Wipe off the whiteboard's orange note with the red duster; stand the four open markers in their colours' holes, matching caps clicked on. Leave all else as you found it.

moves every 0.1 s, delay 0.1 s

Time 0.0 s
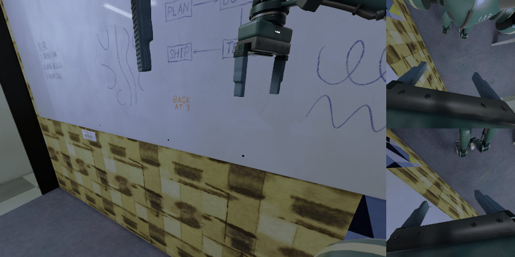C518 R537504336500600500414500449110e586486291 L476495288500600501414501448110e437476233 E469518

hold
B500500502
B500500507
B500500513
B500500520
B500500527
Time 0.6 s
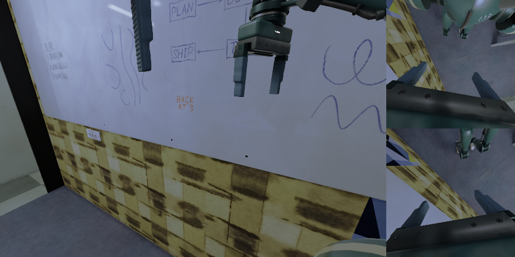C518 R537504336500600500414500449110e586486291 L476495288500600501414501448110e437476233 E469518

B500500534
B500500539
B500500545
B500500551
B500500557
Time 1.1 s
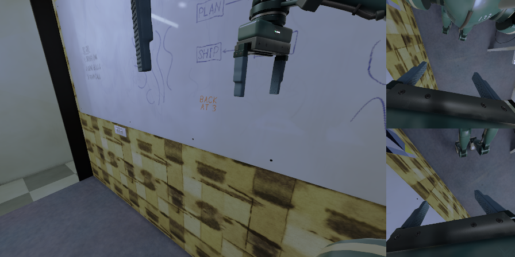C518 R537504336500600500414500449110e586486291 L476495288500600501414501448110e437476233 E469518

B500500561
B500500566
B500500569
B500500574
B500500577
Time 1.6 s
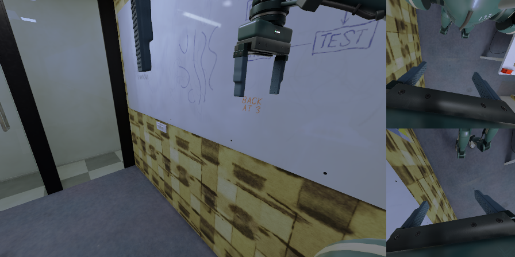C518 R537504336500600500414500449110e586486291 L476495288500600501414501448110e437476233 E469518

B500500581
B500500582
B500500582
B500500585
B500500585
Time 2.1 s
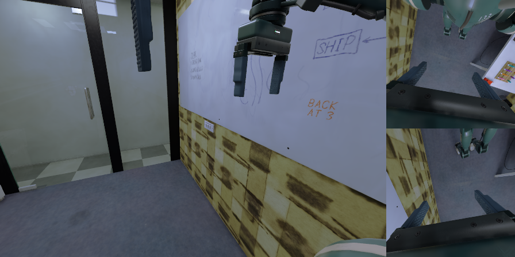C518 R537504336500600500414500449110e586486291 L476495288500600501414501448110e437476233 E469518

B500500586
B500500585
B500500583
B500500581
B500500579
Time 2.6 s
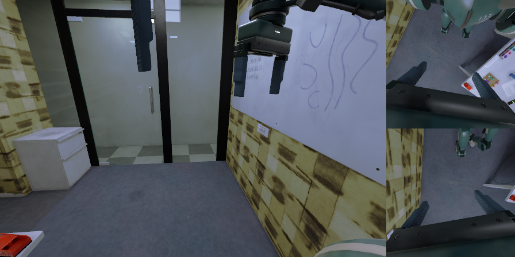C518 R537504336500600500414500449110e588486289 L476495288500600501414501448110e438476235 E469518

B500500577
B500500574
B500500571
B500500566
B500500562
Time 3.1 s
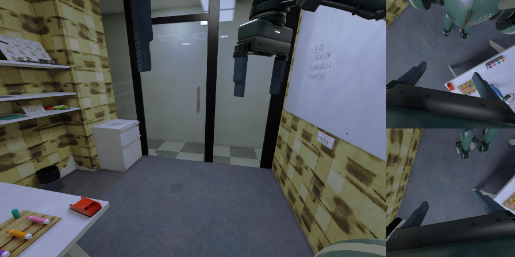C518 R537504336500600500414500449110e586486291 L476495288500600501414501448110e437476233 E469518

B500500557
B500500552
B500500547
B500500540
B500500534
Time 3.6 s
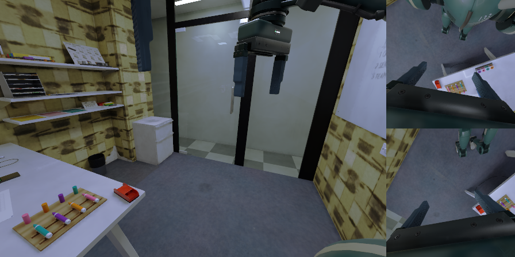C518 R537504336500600500414500449110e586486291 L476495288500600501414501448110e437476233 E469518

B500500527
B500500521
B500500514
B500500507
hold
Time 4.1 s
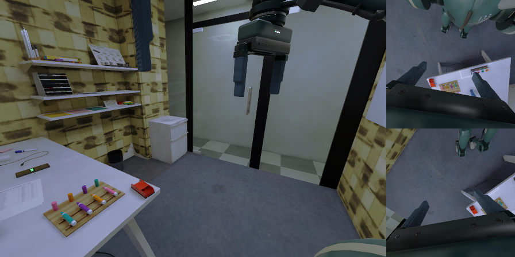C518 R537504336500600500414500449110e586486291 L476495288500600501414501448110e437476233 E469518

hold
E502501
E518509
E547523
E581540
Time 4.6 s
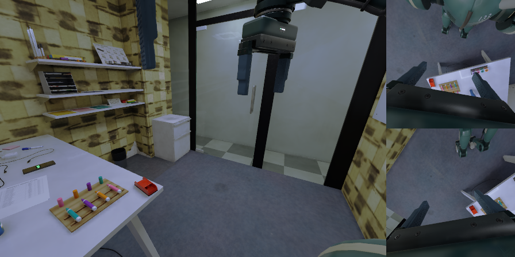C521 R549503332500600500409500458110e592484282 L483494291500600501409501458110e438475240 E476521

E608554
E620560
E615558
E593546
E558529
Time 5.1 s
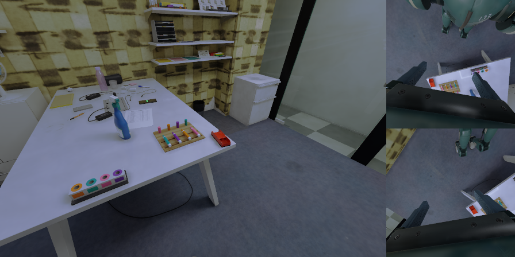C536 R595498296500600500401500511110e607479231 L517488294501600501400501510110e453469273 E506536

hold
hold
hold
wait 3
B501500501
B506498504
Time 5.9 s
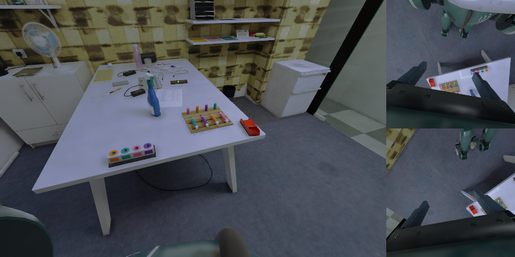C539 R601497287500600500402500520110e607478221 L523487292501600501402501520110e458468278 E512539

B516494510
B529490516
B541486523
B550483528
B556482532
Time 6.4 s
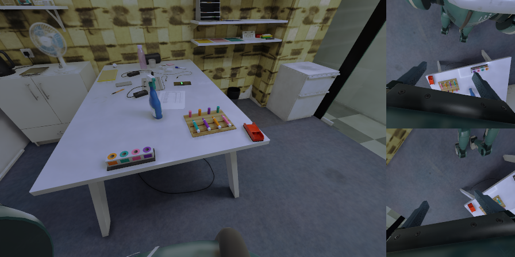C539 R601497287500600501402500520110e608478225 L523487292501600501402501520110e459468280 E512539

B560481534
B561480534
B560480534
B556482532
B550484529
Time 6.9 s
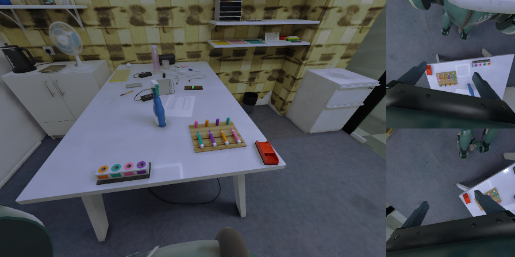C539 R601497287499600500402499520110e608478225 L523488292501600500402501520110e458468280 E512539

B542486524
B531489518
B519493511
B508498504
hold
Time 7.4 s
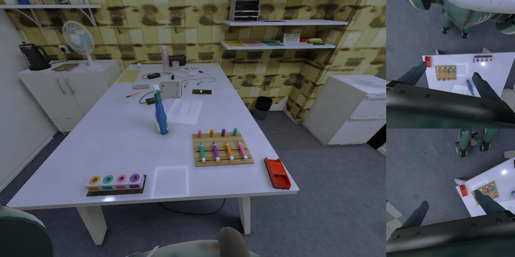C539 R601497287499600500402499520110e606478221 L523488292501600500402501520110e457468278 E512539

hold
hold
hold
hold
hold
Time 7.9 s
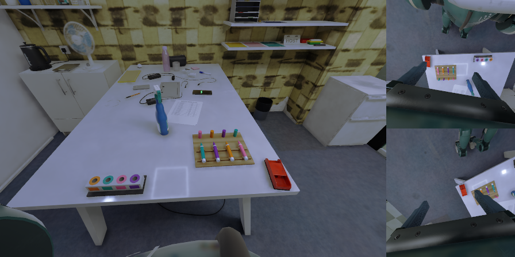C539 R601497287500600500402500520110e606478221 L523487292501600501402501520110e458468278 E512539

hold
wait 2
R500500500501501501500
R501500501503502502500
R501500502505504503500
R501500504507506504500e503503491
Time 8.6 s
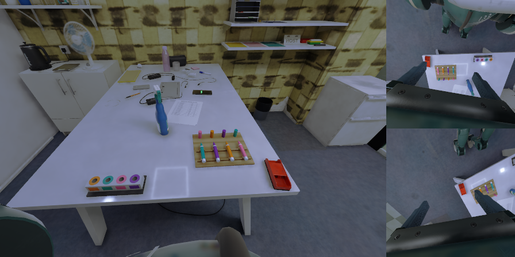C539 R601497287497600504403496523110e608479219 L523487292501600501402501520110e458468278 E512539

R502500505509507506500e503504488
R502499505510509508500e505506486
R503498507512511510500e507508485
R502496508514512512500e508510483
R503494509515513515500e509513481
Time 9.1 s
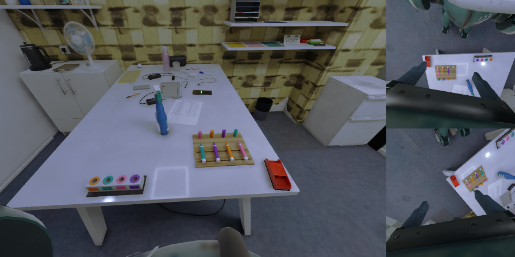C539 R603496290484595526411474537110e611482212 L523488292501600501402501520110e458468278 E512539

R503491510516514518500e510515481
R503488511517515520500e510517480
R504485512518516523500e511520480
R505481512518517526500e512523480
R507477512518517530500e513525482
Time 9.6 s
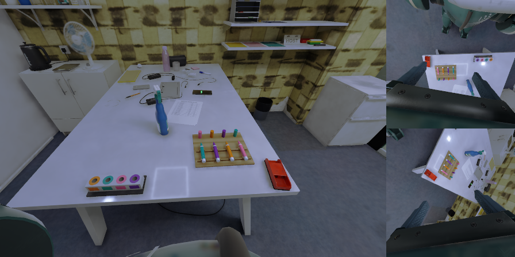C539 R605488296462570561443431544110e616492201 L523487292501600500402501520110e458468278 E512539

R508474511518516534500e513528483
R511470510517515537500e514530486
R513467508516513540500e514532489
R516466507516511543500e514533492
R520465505515509546500e514534496
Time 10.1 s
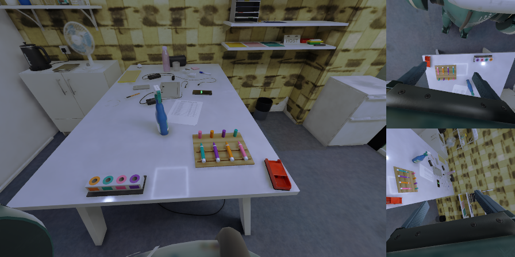C539 R611472301451513586517404524110e624509195 L523487292501600501402501520110e458468278 E512539

R523466504513505548500
R525468503512502551500
R527472504510499553500
R527476506509496553500e512530514
R526482509507493553500e513530521
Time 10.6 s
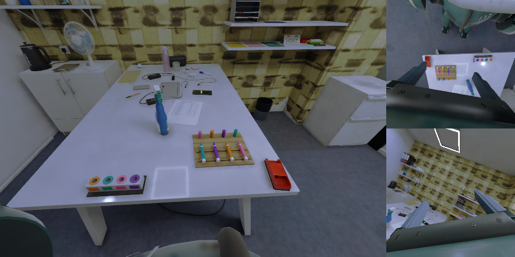C539 R625456303469456584589456509110e630525198 L523487292501600501402501520110e458468278 E512539

R524488513506490554500
R519494518505488553500
R512500523502486552500
R504504527500484550500
R496509530499484548500e504507534
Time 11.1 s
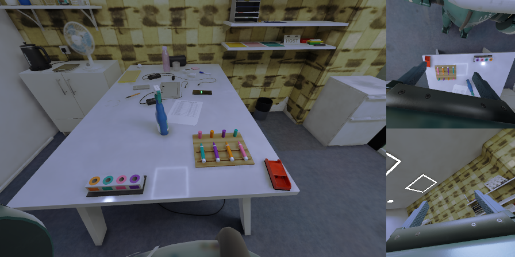C539 R633454314505439579582548532110e635536213 L523488292501600501402501520110e458468278 E512539

R489511531497485546500e503501535 Le499499501
R484513530494485545500e501495535 Le500501501
R479514529492485544500e499492534
R474519529489486544500e497488536
R469524528484486543500e495486536
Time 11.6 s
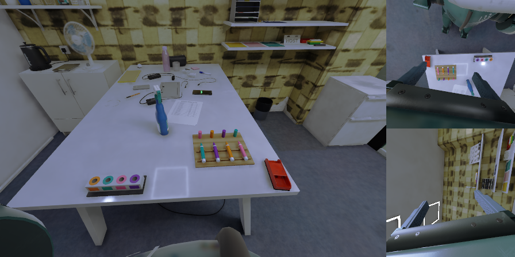C539 R624462330524463590507593536110e636533232 L523487292501600501402501520110e458468278 E512539

R466530526480486540500e493486534
R466538525477486538500
R467549529474487537500
R466572541469488541500
R465597552466492542500
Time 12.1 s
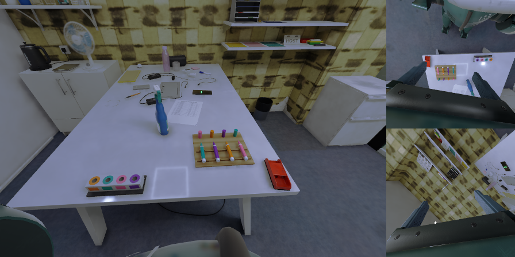C539 R605486347506521598436576488110e631529251 L523487292501600501402501520110e458468278 E512539

R467611554467498539500
R471611545469504532500
R474609531470508527500
R477610518469512522500
R483615504465515516500
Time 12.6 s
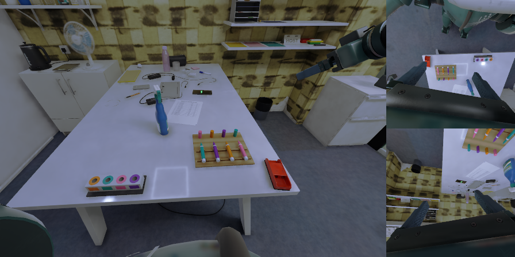C539 R589546368485570570406511469110e622543269 L523487292501600501402501520110e458468278 E512539

R491607490465517509500e481530520
R499589479468516503500
R503568474472514500500
R505552474476511497500
R504540476480509496500
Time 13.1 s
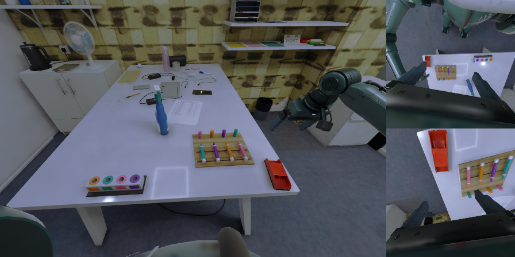C539 R588590358493597524400493496110e614555276 L523487292501600501402501520110e458468278 E512539

R504531479484508496500e492511505
R503523482487506497500
R503518486490504497500
R502512490493503498500
R501507493496502499500
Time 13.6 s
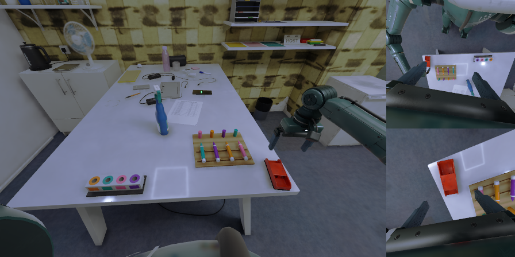C539 R590603350499600502400499507110e611559278 L523487292501600501402501520110e458468278 E512539

R500503497498501499500
R500501499
hold
hold
R500517498500501501489
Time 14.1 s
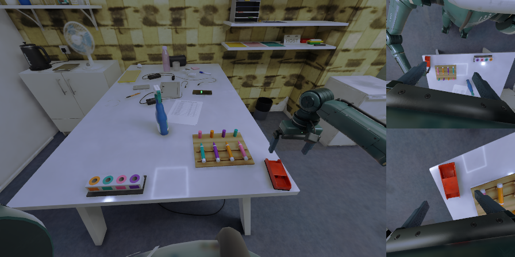C539 R590604349500600500400500508110e611559278 L523487292501600501402501520110e458468278 E512539

R500535496500502501478
R500544494
R500542495500501500489
R499537496500501500500
R499532497
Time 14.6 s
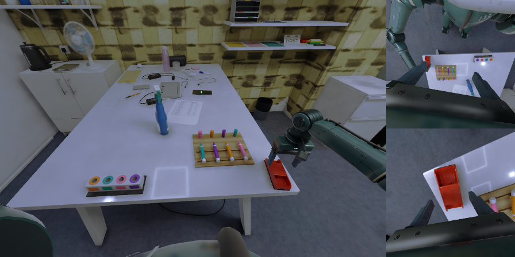C539 R590624347499600500401500511084e610568274 L523487292501600501402501520110e458468278 E512539

R500528499
R500524500
R499514500
hold
hold
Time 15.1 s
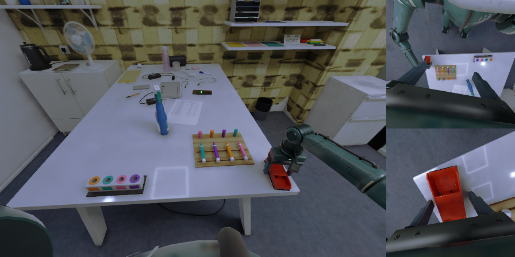C539 R589634346499600500401499511084e608572274 L523487292501600501402501520110e458468278 E512539

R501499500500500500460
R501499500500500500460
R500500500500500500460
R500500500500500500460
R500500500500500500460
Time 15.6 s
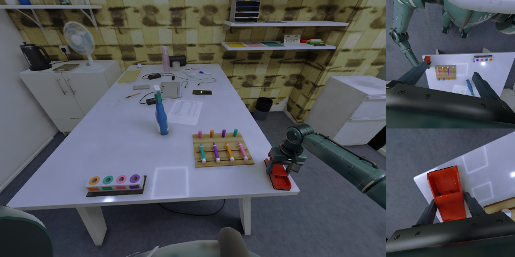C539 R590634346500600500401500511058e608572274 L523487292501600501402501520110e458468278 E512539

R500500500500500500460
R500500500500500500490
R500500500500500500490
R500500500500500500490
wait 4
R500478500
R500456500501501500500
R500446499504501499500
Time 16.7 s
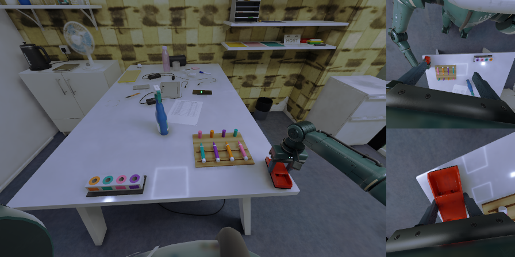C539 R590625346500600501401500512057e610569274 L523487292501600500402501520110e458468278 E512539

R500450496508501499500e519482489
R501456494513502498500
R501465492516503498500
R501472491517503497500
R501476491517502497500
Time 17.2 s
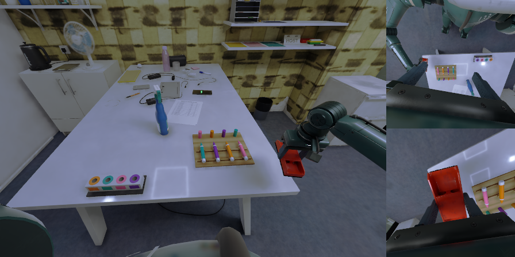C539 R590603343505597525401501516057e621562263 L523487292501600500402501520110e458468278 E512539

R500478491517502498500
R500478491517503498500
R500478491517503497500
R500479492517502497500
R500487494511501499500
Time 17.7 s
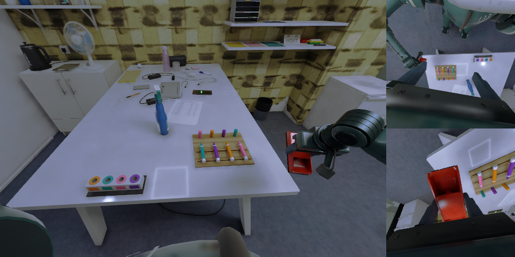C539 R590591338511584554402500520057e629560250 L523487292501600500402501520110e458468278 E512539

hold
R500500500500500500500
hold
hold
B500499495
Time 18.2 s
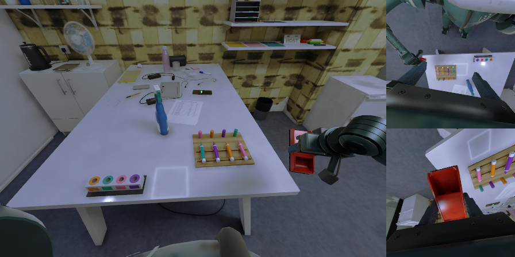C539 R590590337511582556402500521057e629560248 L523487292501600501402501520110e458468278 E512539

B500496485
R501500500 B501493474
B502490464
B502487454
B502485446
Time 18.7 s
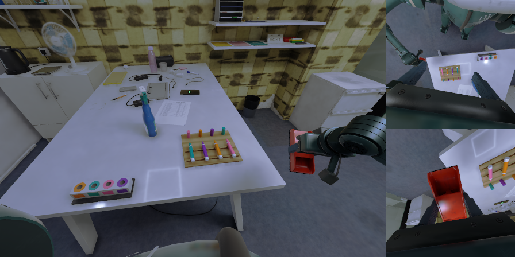C539 R590590337512582556402500521057e630560248 L523487292501600500402501520110e458468278 E512539

B502483438
B502482433
B502480427
B503479423
B503479420
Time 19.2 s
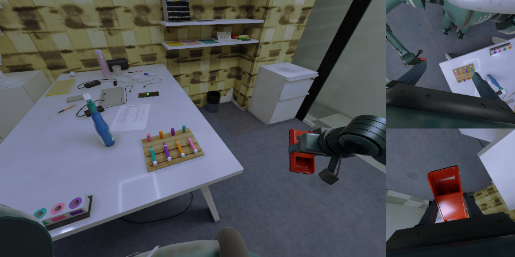C539 R590590337511582556402500521057e627560252 L523487292501600501402501520110e455468277 E512539

B503479420
B502479421
B502479423
B502480426
B503481431
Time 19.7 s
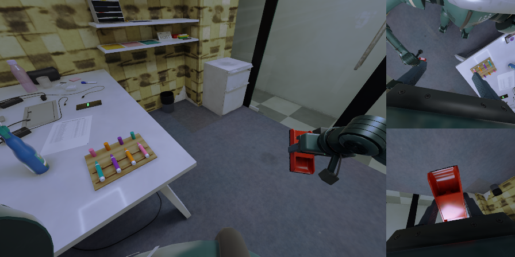C539 R590590337511582556402499521057e629560248 L523487292501600501402500520110e458468278 E512539

B502483438
B502485445
B502487454
B502490463
B501493473
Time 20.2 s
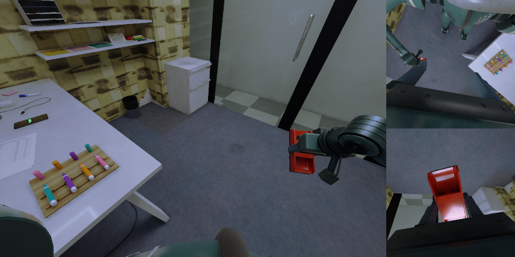C539 R590590337511582556402499520057e629560248 L523487292501600501402500520110e458468278 E512539

B501496484
R499499500 B500498493
B501499493
B504498485
B507497474
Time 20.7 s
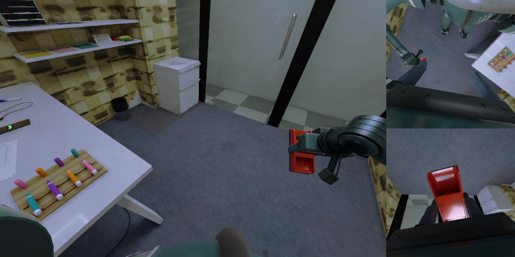C539 R590590337512582556402500521057e630560249 L523487292501600501402501520110e458468278 E512539

B509495463
B511493453
B513492444
B514492438
B516491431
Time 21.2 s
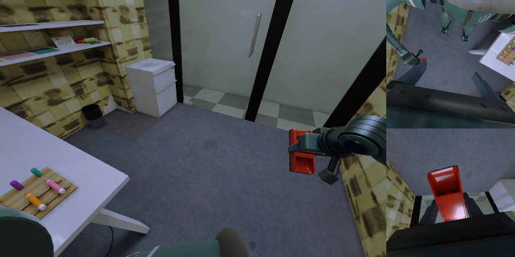C539 R590590337511582556402500521057e629560248 L523487292501600501402501520110e458468278 E512539

B517489427
B518489423
B518489420
B518489420
B518488421
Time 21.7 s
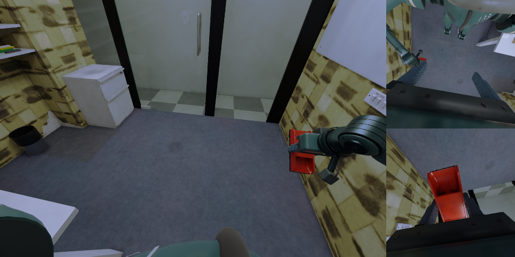C539 R590590337511582556402500521057e629560248 L523487292501600500402501520110e458468278 E512539

B518488422
B517489425
B516491430
B514492437
B513492445
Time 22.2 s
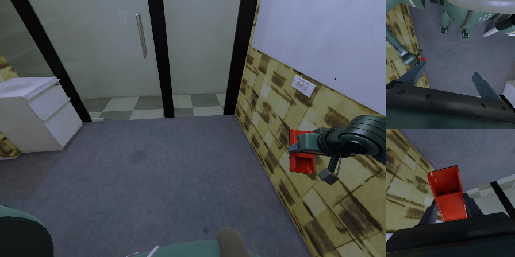C539 R590590337511582556402499520057e628560250 L523487292501600500402501520110e456468277 E512539

B511493454
B509495463
B506497472
B504498482
B502499492
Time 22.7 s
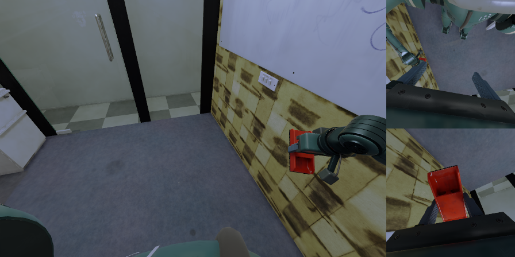C539 R590590337511582556402499521057e629560248 L523487292501600501402501520110e458468278 E512539

B502500494
B503502487
B506503475
B509504464
B511504455
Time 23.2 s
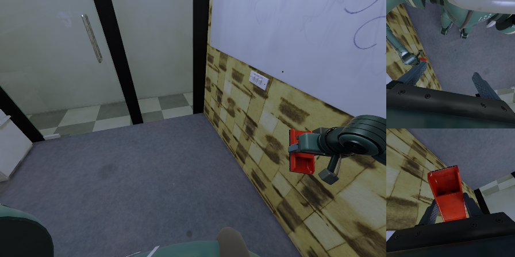C539 R590590337512582556402500521057e629560249 L523487292501600501402501520110e458468278 E512539

B513505446
B516506439
B517506433
B518506427
B519507422
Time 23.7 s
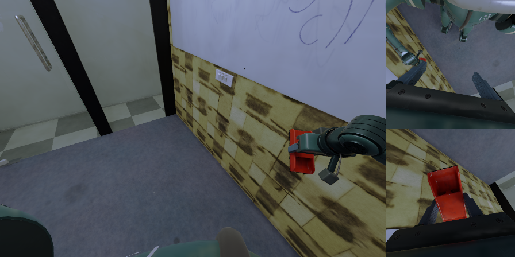C539 R590590337511582556402500521057e630560248 L523487292501600500402501520110e458468278 E512539

B520507420
B521507419
B520507420
B519507423
B519507425
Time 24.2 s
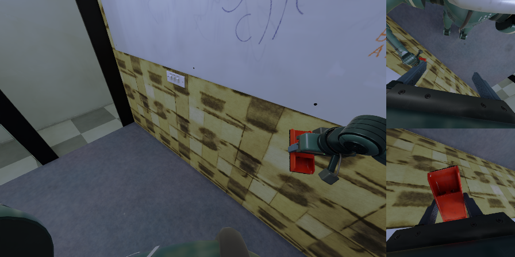C539 R590590337511582556402499521057e629560248 L523487292501600500402501520110e458468278 E512539

B518507429
B516506435
B514505442
B512504451
B510504460
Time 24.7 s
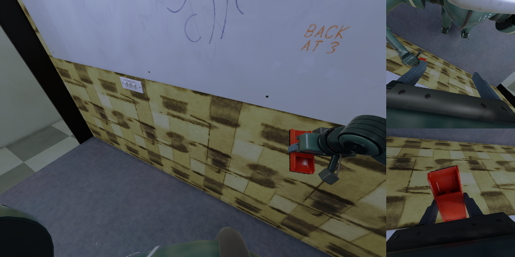C539 R590590337511582556402499521057e629560248 L523487292501600501402501520110e458468278 E512539

B507503470
B505502480
B502501490
hold
hold
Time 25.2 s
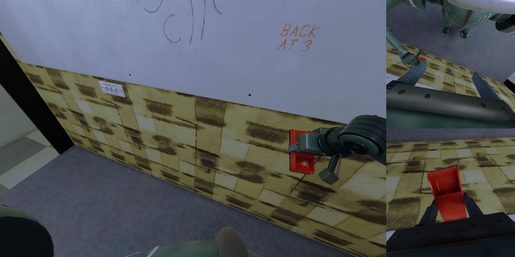C539 R590590337511582556402500521057e629560248 L523487292501600500402501520110e458468278 E512539

hold
hold
R502481506507501498500
R503461512514503496500
R504453515516503495500
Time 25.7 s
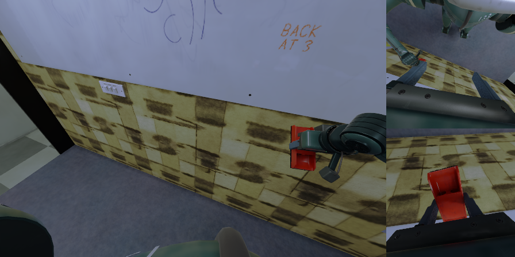C539 R591582339515576563403500523057e630559249 L523487292501600501402501520110e458468278 E512539

R503452515517503495500
R504453515517503495500
R504452514517503494500
R504452514516503494500e498491510
R503453514516503495500
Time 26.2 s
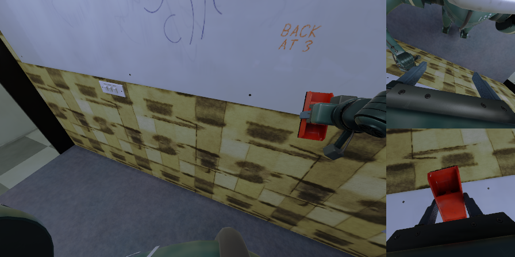C539 R593556347525551582404502528057e629555253 L523487292501600501402501520110e458468278 E512539

R503453514517503495500
R503452513517503495500
R503453512517503495500
R504453513517503495500
R505453516517503495500e494493514
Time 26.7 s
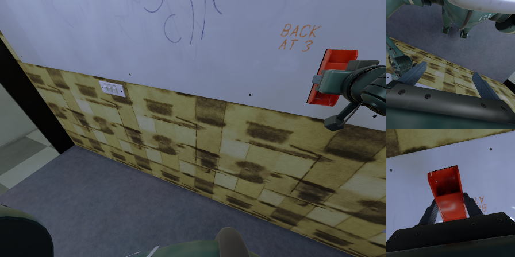C539 R595531354534521592406501534057e626553259 L523487292501600501402501520110e458468278 E512539

R507457521516503495500e494493514
R511471531512502495500
R514485537509501497500
R510495525505501498500
R504500508
